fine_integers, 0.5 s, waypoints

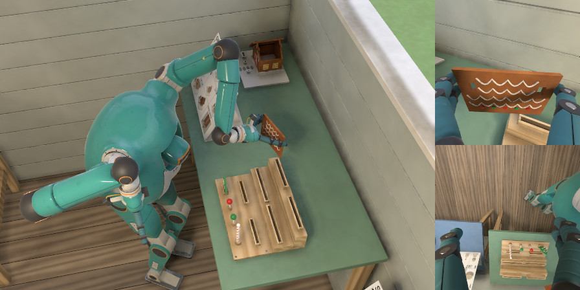R 202 -398 1217, 0 0 -100, -59 81 0, 126, tips 0 -84 140, 12 83 141, -12 83 141. L 482 188 1077, 69 64 -34, 70 -71 9, 126, tips 0 84 140, 12 -85 139, -12 -84 140. Base. Camera 694 -1009 2422, -23 60 -76, 95 32 -3
20250,-39778,121744,9776,-29801,33,12610,0,-8440,14023,1151,8294,14128,-1151,8252,14143,48192,18834,107680,-21051,-9459,-15351,12610,0,8353,13992,1151,-8490,13945,-1152,-8437,14024,0,0,0

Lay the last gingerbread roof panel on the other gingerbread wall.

20213,-39784,121747,9774,-29792,40,12610,0,-8430,14028,1151,8268,14122,-1151,8259,14135,47404,31360,106786,-20046,-12724,-13371,12576,0,7481,14401,1152,-7649,14317,-1152,-7685,14388,-11,7,0
